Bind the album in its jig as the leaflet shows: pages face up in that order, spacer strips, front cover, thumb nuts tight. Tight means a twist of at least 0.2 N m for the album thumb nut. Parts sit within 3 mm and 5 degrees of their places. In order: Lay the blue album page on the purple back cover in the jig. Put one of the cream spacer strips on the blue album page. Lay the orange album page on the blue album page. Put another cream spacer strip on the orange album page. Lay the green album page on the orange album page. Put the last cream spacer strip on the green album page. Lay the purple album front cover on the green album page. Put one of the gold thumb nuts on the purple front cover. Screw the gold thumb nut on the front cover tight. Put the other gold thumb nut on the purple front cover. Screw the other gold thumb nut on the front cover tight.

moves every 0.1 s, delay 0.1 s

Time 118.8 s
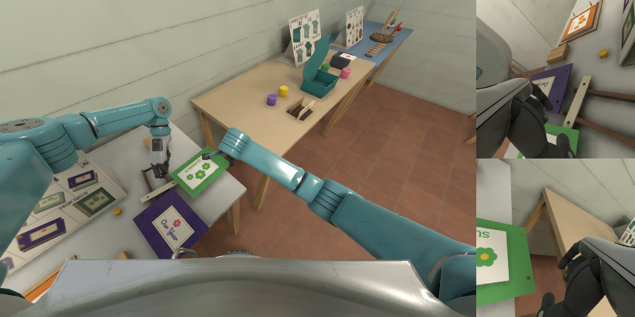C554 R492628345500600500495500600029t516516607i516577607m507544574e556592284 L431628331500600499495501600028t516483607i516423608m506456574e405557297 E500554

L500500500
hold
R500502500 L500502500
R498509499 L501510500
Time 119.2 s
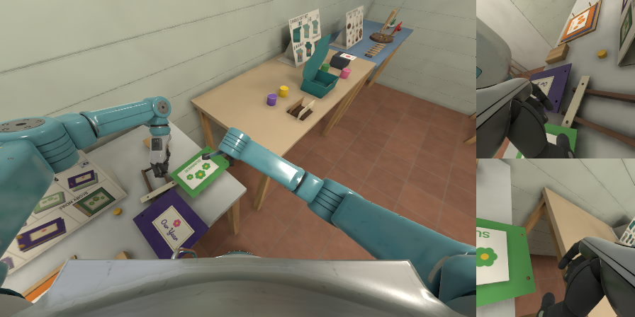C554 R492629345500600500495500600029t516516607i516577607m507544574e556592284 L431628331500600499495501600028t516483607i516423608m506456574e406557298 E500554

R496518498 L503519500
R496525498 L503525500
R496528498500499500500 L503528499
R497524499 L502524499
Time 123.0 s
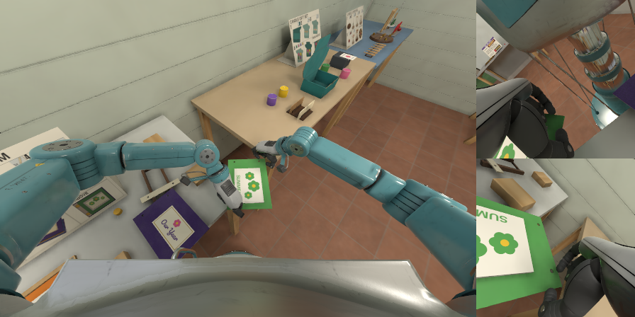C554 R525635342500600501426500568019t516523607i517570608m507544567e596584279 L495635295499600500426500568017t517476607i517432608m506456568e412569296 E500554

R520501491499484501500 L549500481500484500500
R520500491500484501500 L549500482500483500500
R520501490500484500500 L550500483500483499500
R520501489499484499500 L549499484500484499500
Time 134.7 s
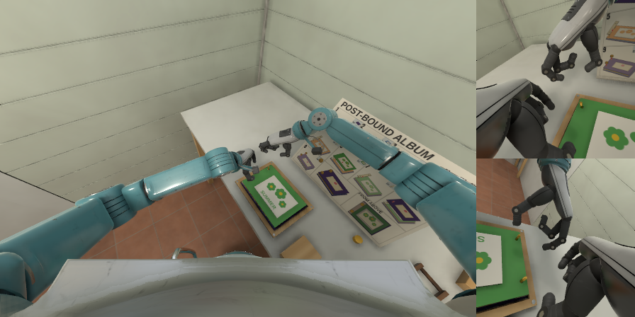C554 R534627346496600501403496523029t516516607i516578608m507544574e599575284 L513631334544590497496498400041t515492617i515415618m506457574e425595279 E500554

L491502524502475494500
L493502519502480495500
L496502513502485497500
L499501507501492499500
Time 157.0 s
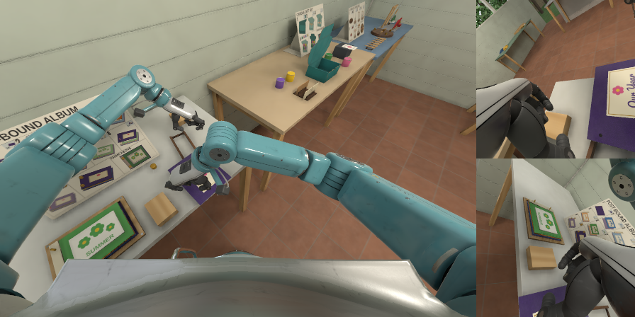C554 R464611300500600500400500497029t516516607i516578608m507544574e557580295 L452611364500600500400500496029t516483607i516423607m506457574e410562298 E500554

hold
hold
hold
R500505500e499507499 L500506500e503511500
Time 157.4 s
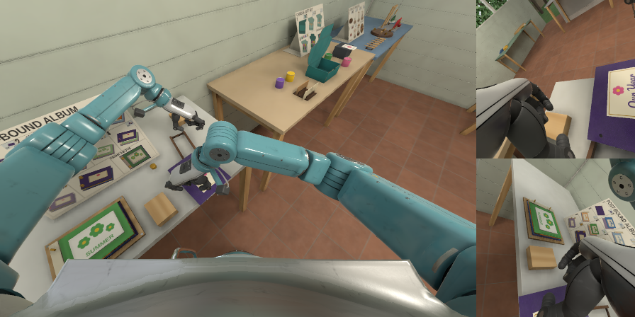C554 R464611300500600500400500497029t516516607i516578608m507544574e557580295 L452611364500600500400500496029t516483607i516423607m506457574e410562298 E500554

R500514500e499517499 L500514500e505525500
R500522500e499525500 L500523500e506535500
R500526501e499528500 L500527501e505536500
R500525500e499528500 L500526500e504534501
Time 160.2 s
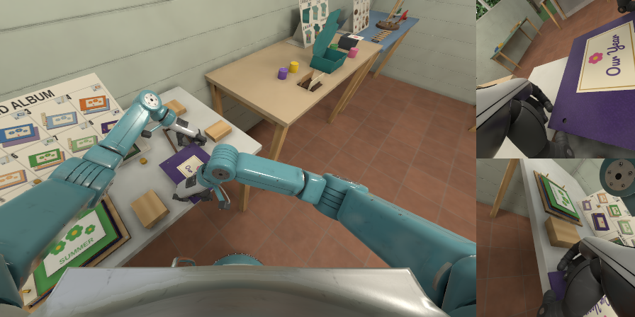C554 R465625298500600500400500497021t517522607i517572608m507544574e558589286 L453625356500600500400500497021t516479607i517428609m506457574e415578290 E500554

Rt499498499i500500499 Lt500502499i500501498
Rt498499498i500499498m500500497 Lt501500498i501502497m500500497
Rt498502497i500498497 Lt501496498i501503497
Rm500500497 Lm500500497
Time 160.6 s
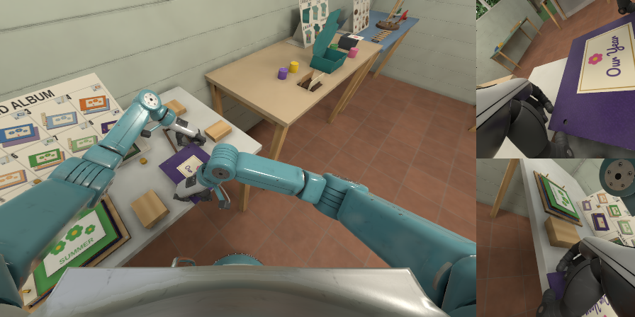C554 R465625298500600500400500497021t517521606i517570607m507544572e558588286 L453625356500600500400500497020t516479606i517430607m506457572e415578290 E500554

R500499501t500507499i501495499m500500497 Lt501494499i501506499m500500497
R500493501t499505499i501494499m500500497 L501494499m500500497
R501486501500499500500m500500497 L500487499500500500500m500500497
R504482500500495500500t499506499m500500497 L496483495500496500500t502494498i501506498m500500497
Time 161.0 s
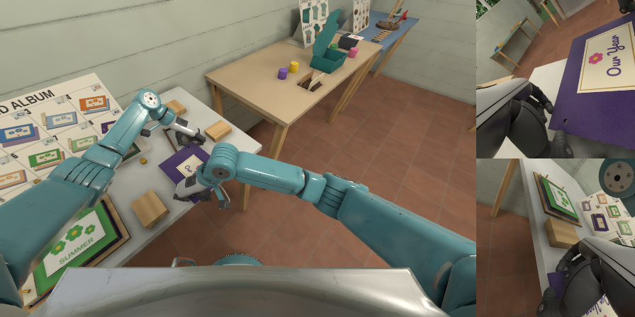C554 R465624298500600500400500497018t518523606i518569607m507544569e558588287 L453623356500600499400500497019t516478607i517431608m506457569e414578290 E500554

R508482498500491500500m500500497 L492483490500492500500
R512487495500487500500 L487488484500487500500t502494498i501506498m500500497
R515493495500484500500m500500497 L485493481500484500500
R516496495500483500500 L484497478500483500500
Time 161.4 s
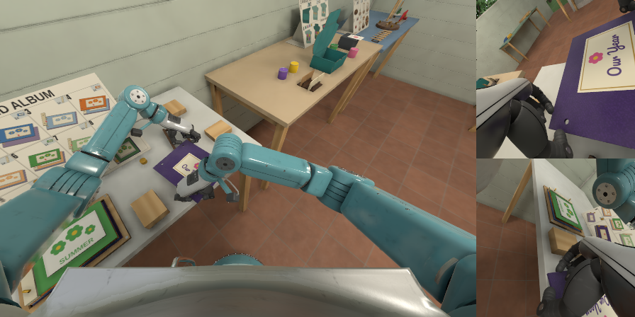C554 R469618296500600500402500482018t518523607i518569608m507544566e560585289 L448617351500600500402500482017t516477606i517431608m506456565e408580285 E500554

R516497496500482500500 L484499477499482500500t502495499m500499498
R515498497500482500500t498505498m500501498 L485500476499482499500
R514499498499482500500 L486500475500482499500
R513499499499482500500 L486500473500482500500
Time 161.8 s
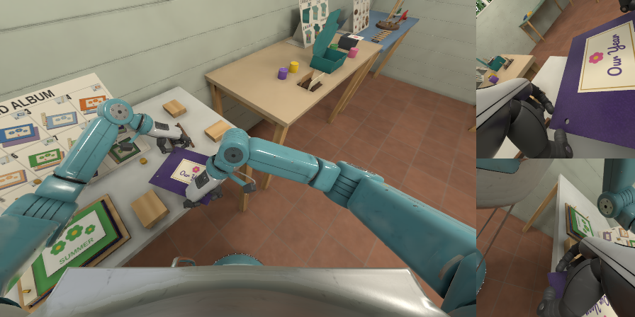C554 R476617293500600500411500455018t518524606i518569608m507545563e564583291 L441617341500600500411500455017t516476606i517432608m506456563e395586268 E500554

R512499500500482500500 L488500473499483500500
R511500501500484500500 L490501474499484499500
R509500501500486500500 L492501476500486499500
R506500501500488500500 L494501481500489500500
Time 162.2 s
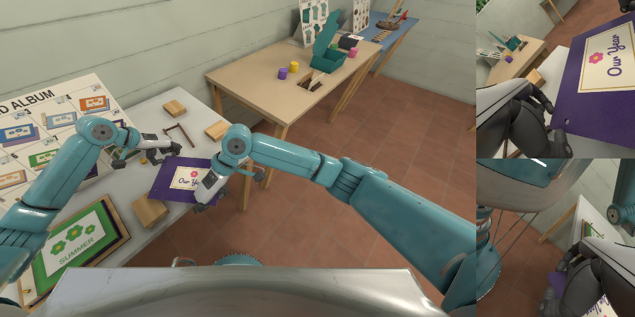C554 R481617293500600500422500437018t518524606i518569608m507545562e565581292 L436617332500600500423500437017t516476607i517432608m506455563e389587258 E500554

R503500501500491500500 L496500486500492500500
L499500492500495500500
R499499501
hold
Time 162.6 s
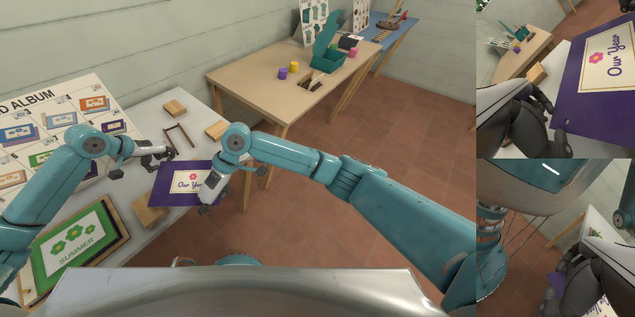C554 R482617293500600500429500429018t518524606i518569608m507545562e564580293 L434617327500600500430500429017t516476607i517432608m506455563e385587250 E500554

hold
B501501503
B502501510
B504502521
B507503533
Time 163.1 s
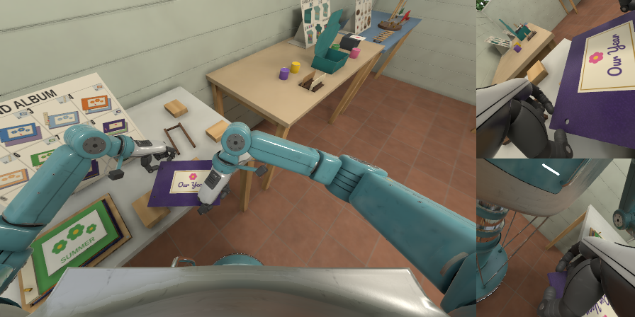C554 R482617293500600500429500429018t518524606i518569608m507545562e564580293 L434617327499600500430500429017t516476607i517432608m506455563e385587250 E500554

B509504544
B511504553
B513505560
B514506566
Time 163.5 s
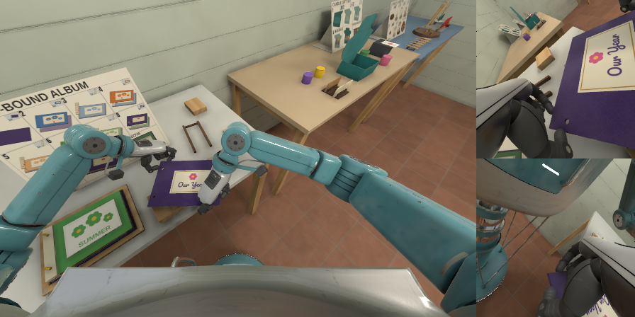C554 R482617293500600500429500429018t518524606i518569608m507545562e562580296 L434617327500600500430500429017t516476607i517432608m506455563e384587248 E500554

B515507572
B515508575
B515508576
B516507576
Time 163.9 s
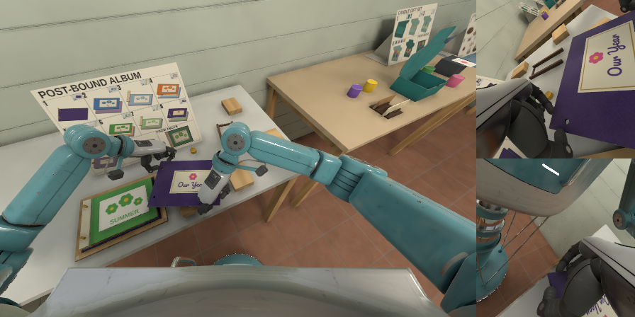C554 R482617293500600500429500429018t518524606i518569608m507545562e564580293 L434617327500600500430500429017t516476607i517432608m506455563e385587250 E500554

B516507575
B514506571
Lt503495498m500499500 B513506566
B512506559
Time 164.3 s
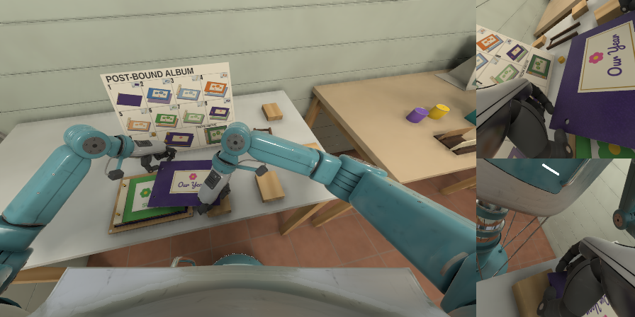C554 R482617293500600500429500429018t518524606i518569608m507545562e564580293 L434617327500600500430500429017t516476607i517432608m506455563e385586249 E500554

B511505551
B509503541
B506502531
B504502521
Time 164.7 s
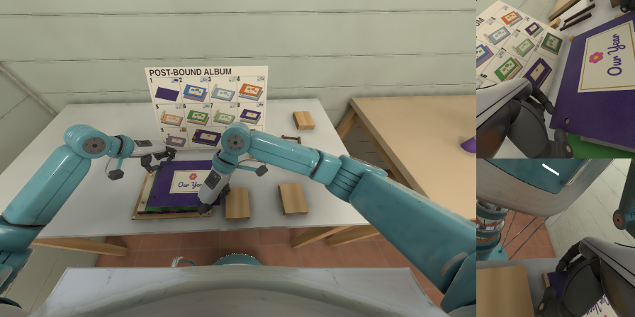C554 R483617293500600500429500429018t518524606i518569608m507545562e563580294 L434617327500600500430500429018t516476606i517432608m506455563e385586249 E500554

B502501510
hold
hold
hold
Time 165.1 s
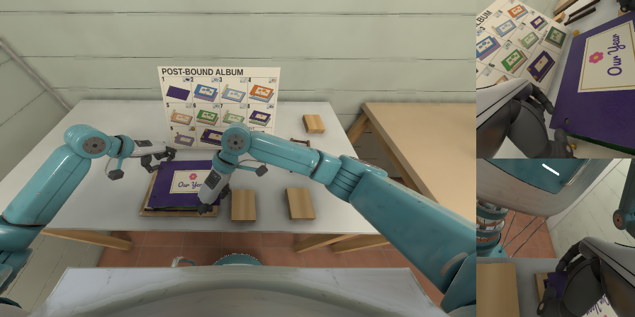C554 R483617293500600500429500429018t518524606i518569608m507545562e564580293 L434617327500600500430500429018t516476606i517432608m506455563e385586250 E500554

hold
R488504501499501501500 L494505501499502500500
R479508501498502502500 L486509502498503501500
R477511500498502502500 L484512502497502501500
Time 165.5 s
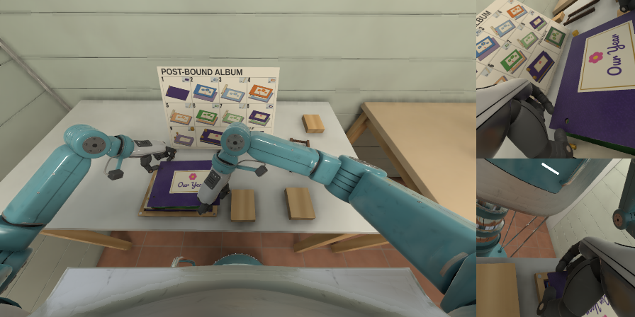C554 R480618293499600499429499430018t518524606i518569608m507545562e561581293 L431618328499600499428499430018t516476606i517432608m506455563e384586250 E500554

R482512500498502501500 L488513501498502501500
R490508501499501501500 L495509500
Rt497504499i501494498
hold
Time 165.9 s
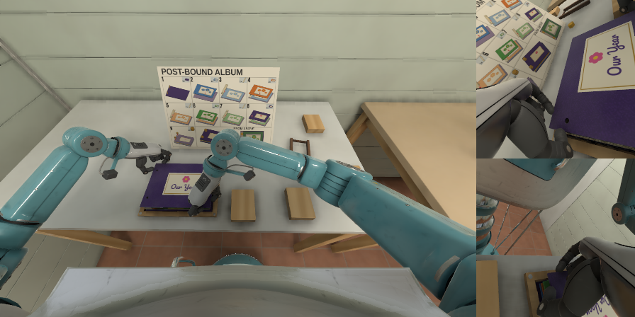C554 R475623293498600497427496431018t518524606i518569608m507545562e557582292 L427622328498600497427496432018t516476606i517432608m506455563e384585250 E500554

hold
R498500500 L503501499
R498502500 L503502499
R498502501500501500500 L503503499
R498502501
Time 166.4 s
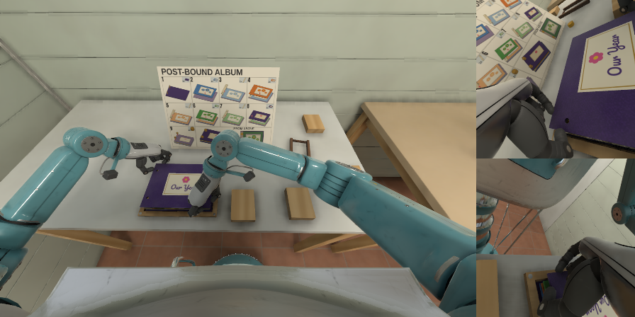C554 R474623293498600497427496432018t517524607i518568608m507545562e558583291 L427623328498600497427496432018t516476606i517432608m506455563e384585250 E500554

R498502501 L503503499
R498502501 L503503499
R498502501 L502504499
R498502501 L502504499
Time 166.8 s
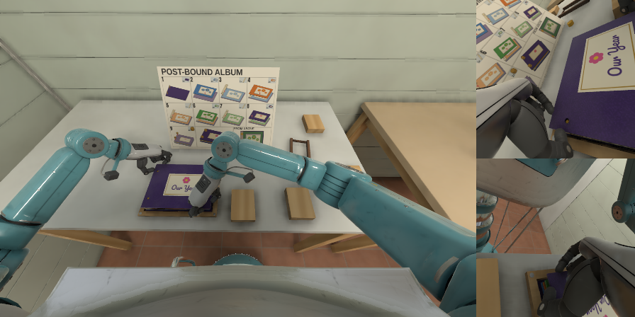C554 R474624293498600497427496432018t517524607i518568607m507545562e558583291 L427624329498600497427496432018t516476606i517432608m506455563e384586249 E500554

hold
hold
hold
R498500501 L503502499
R498501501 L503504499499500500500
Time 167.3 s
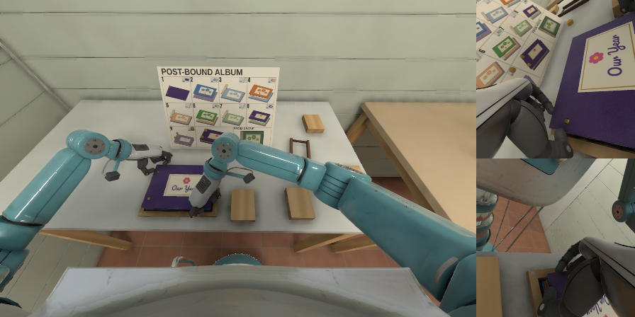C554 R474625293498600497427496432017t517524607i518568607m507545562e558583291 L427624329498600497427496432017t516476606i517432608m506455563e384586249 E500554

R498503501 L503506498
R498503501499500500500 L503505498499501500500
hold
L503501499
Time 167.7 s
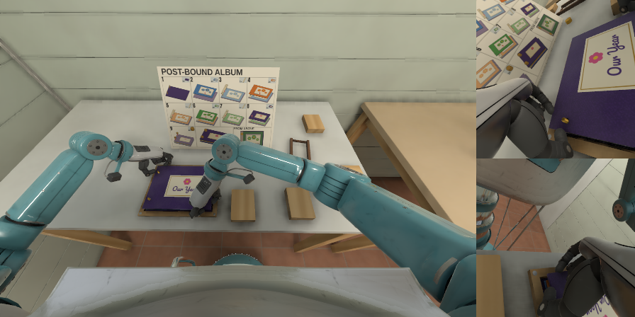C554 R474626293498600496427496432017t517524607i518568607m507545562e557584291 L427626328497600496427495432018t516476606i517432608m506455563e385586250 E500554

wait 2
R499499501t499502499i500497499 Lt502497499i500503499
R499499500t500501500i500499500 L502501500t500499500i500501500
R499499500t500499500i500501500 Lt500501500i500499500
R500499499t500498500i500502500 L500501501t500502500i500499500
R504499497t499497500i500502500 L497500503t500503500i500498500
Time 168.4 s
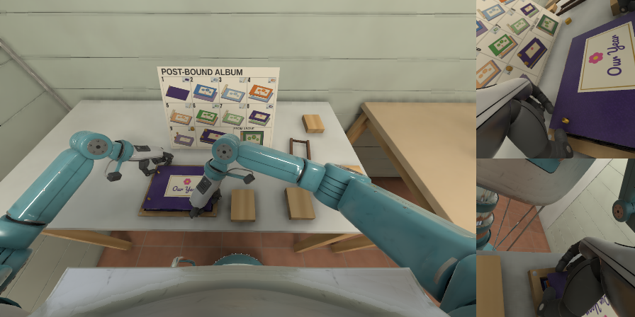C554 R475626292498600496427496432019t518523607i518569608m507545562e558584291 L427626329498600496427495432019t516477606i517430608m506455563e385586250 E500554

R507497495t499497500i500502500 L494497505t500503500i500497500
R507488495t498494500i499507500m500499504 L494487505t499507501i499493500m500501503
R504478496m500498507 L495477504t499505500m500502507
R502471498i498505500m500498508 L497469503m500502507
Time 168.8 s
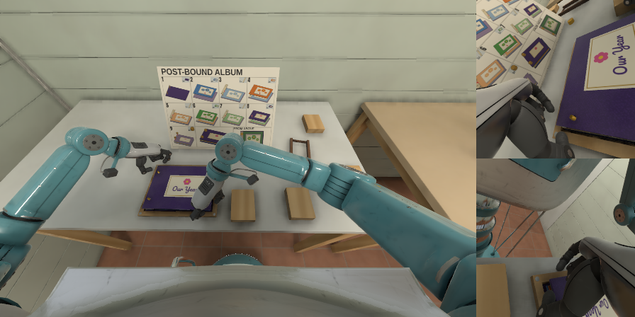C554 R477623291498600496427496432026t516518607i518574608m507544564e560584291 L425623330498600496427495432026t516482607i516425608m506455565e384585251 E500554

R502469499t500499500m500500506 L498468502m500501507
R502473499i499501500m500501505 L499473501m500500505
R501480499 L499480501
R500489499 L499489500
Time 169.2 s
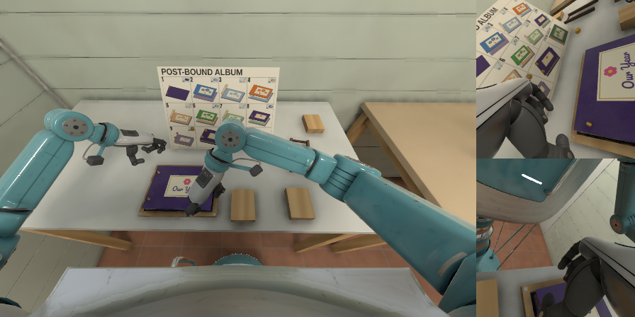C554 R478610290498600496427496432029t516516607i516577608m507544573e561579294 L424610331497600496427495432028t516483607i516423608m506457573e382580255 E500554

R500496500
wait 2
R500500500
hold
Lt501502504i500497505m500500505
Lt504509512i501488514m499495523
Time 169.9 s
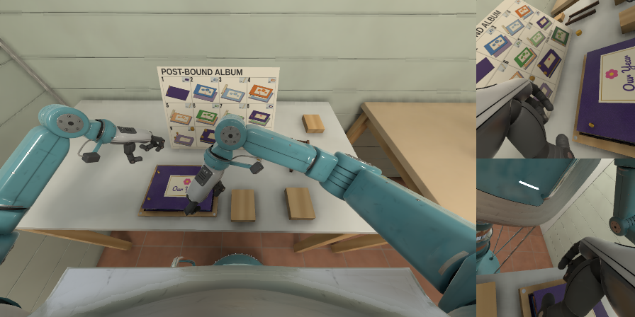C554 R478609290498600496427496432030t516516607i516577608m507544574e561579294 L424609331498600496427495432028t516483607i516423608m506457574e382580255 E500554

Lt500518517i503478516m498472544
Lt498524512i505478510m498448544
Lt499518504i506486502m498449526
Lt499511499i505494499m503463507
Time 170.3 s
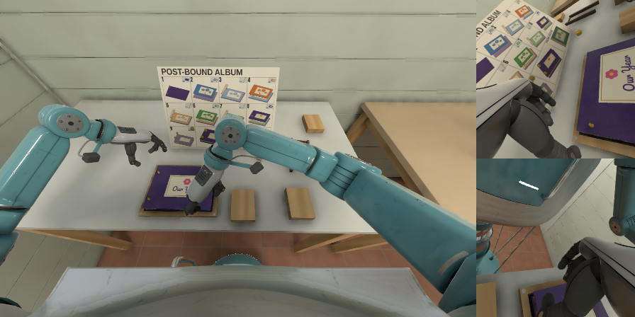C554 R478609290498600496427496432030t516516607i516577608m507544574e561579294 L424609331498600496427495432070t517501624i518400625m504432618e382580255 E500554

Lm503482500
hold
Li501497499
Lm500499500
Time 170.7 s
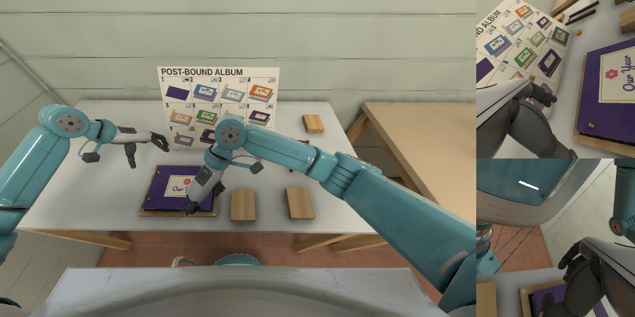C554 R478609290498600496427496432030t516516607i516577608m507544574e561579294 L424609331498600496427495432096t516512623i523397625m506395625e382580255 E500554

hold
Le490486500
L501500501e482473500
Le481468501
Le484470501
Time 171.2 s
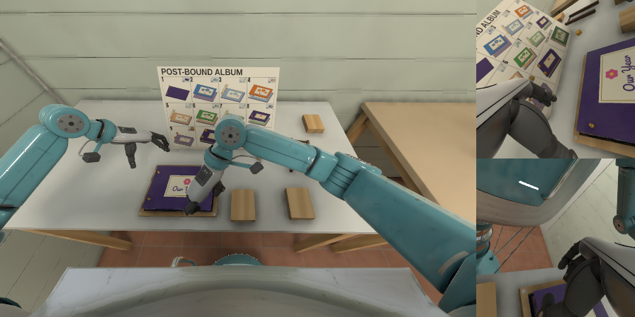C554 R478609290498600496427496432030t516516607i516577608m507544574e561579294 L424609331497600496427495432096t515512623i524396625m507394625e376571255 E500554

Le487472501
Le489474502
Le491476502
Le493478502
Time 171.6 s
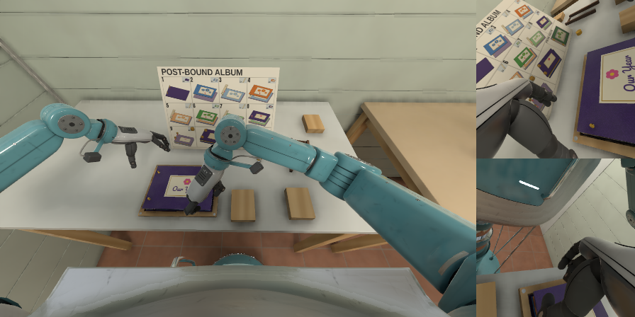C554 R478609290498600496427496432030t516516607i516577608m507544574e561579294 L424609331497600496427495432096t515512623i524396625m507394625e371560256 E500554

Le495479503
L499500499e496481503
Le497483503
Le498484503
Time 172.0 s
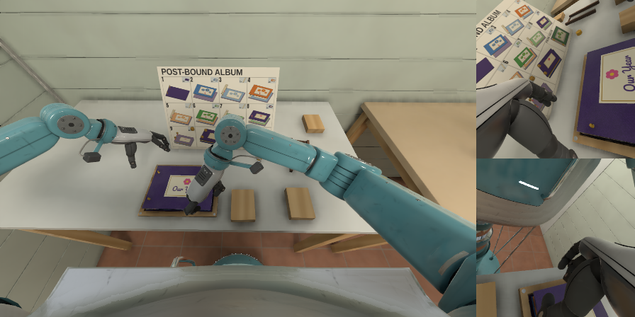C554 R478609290498600496427496432030t516516607i516577608m507544574e561579294 L424609331497600496427495432096t515512623i524396625m507394625e370554257 E500554

Le498484503
Le499485504
Le499486503
Le500486504
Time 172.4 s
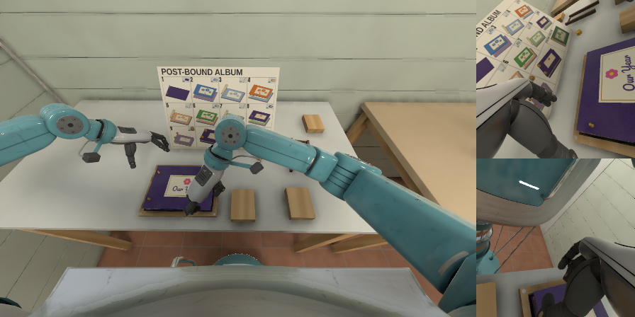C554 R478609290498600496427496432030t516516607i516577608m507544574e561579294 L424609331498600496427495432096t515512623i524396625m507394625e369547258 E500554

Le500486504
Le500487503
hold
hold
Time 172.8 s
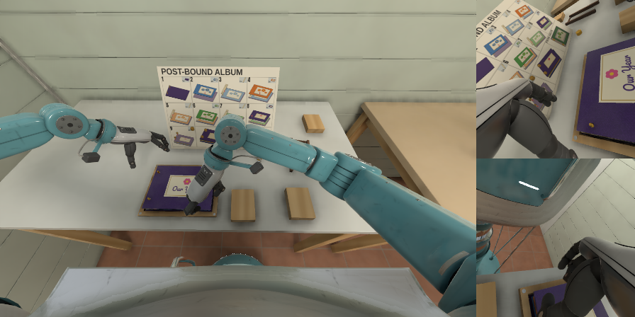C554 R478609290498600496427496432030t516516607i516577608m507544574e561579294 L424609331498600496427495432096t515512623i524396625m507394625e369541260 E500554

hold
hold
hold
R502500500500501500500 L502500500t500498501i500501500m500501500
R513499500499505500500 L513500502t500489502i500506501m500506500
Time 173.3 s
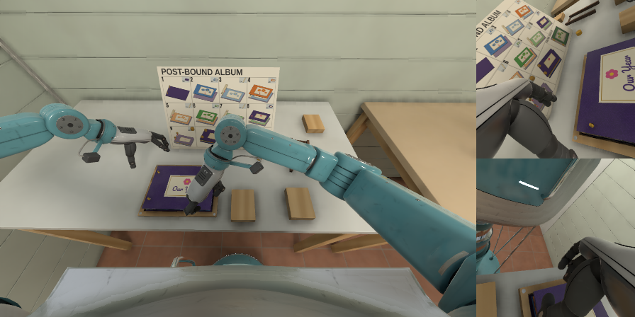C554 R478609290498600496426496432030t516516607i516577608m507544574e561579294 L424609331498600496427495432096t515512623i523397625m507394625e369541260 E500554

R527499500498510501500 L527500504t500483501i500511500m500512500
R543499501497515501500 L543500506500499500500m500512500
R553498501497519500500 L552500507501499500500t500490499i501504498m500512500
R557498501496522500500 L557501508t500490500i501506499m500512500e523502537
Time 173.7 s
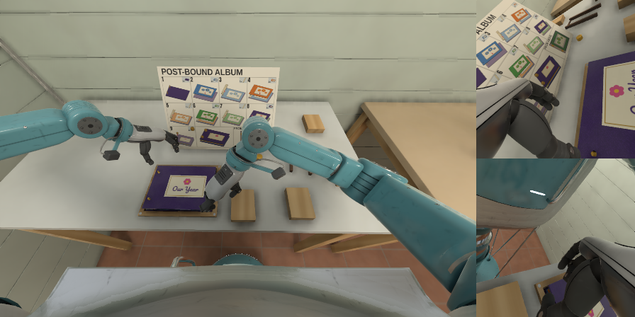C554 R491608290496600494416493446030t516516607i516577608m507544574e573581291 L437609333498600496427495432073t516496624i523408626m506406625e372542266 E500554

R559498501496522501500 L558501508501500499500t500487500i500511500m500512500e527502538
R560499501496522501500 L559500508t500487500i500512500m500512500e530503537
R559498500496522501500 L559500508501499499500t500496500i500512500m500511500e535506536
R559498500496522501500 L559501508t500498500i500505500m500505500e538507534
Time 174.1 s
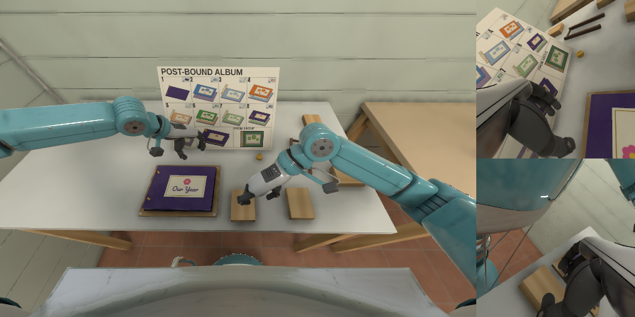C554 R516607290492599490403490477030t516516607i516577608m507544574e602580277 L462609336498600497427496432047t516482624i524419625m506421625e383543282 E500554

R560498500497522502500e555464448 L558501507t500498500i500505500m500504500e542507531
R560499500497522502500e550454446 L558501508501500499500i500503500e544507528
R560498501497522502500e541444446 L558500508502499499500t500499500i500502500e547507526
R560498500497522502500e531434450 L558500508t500494499i500504499m500504499e550507522
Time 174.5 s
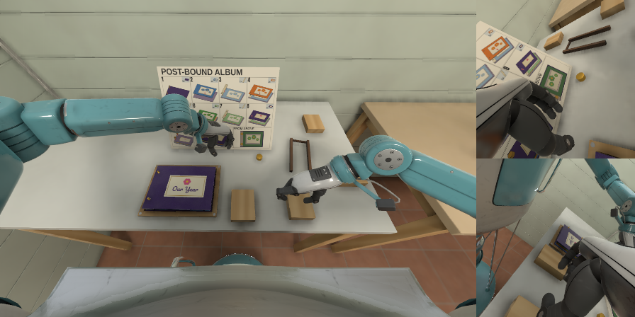C554 R541606290485598490401486509030t516516607i516577608m507544574e625565255 L487610340499600497428498431039t516481624i524426625m506426625e401546296 E500554

R559499500497521503500 L558500508t500499500i500501500m500501500e551506518
R555499500498520503500 L554501507m500499500e549505514
R549499501498518502500 L548501506501500499500e544506509
R539499501499515501500 L537501506e535504505
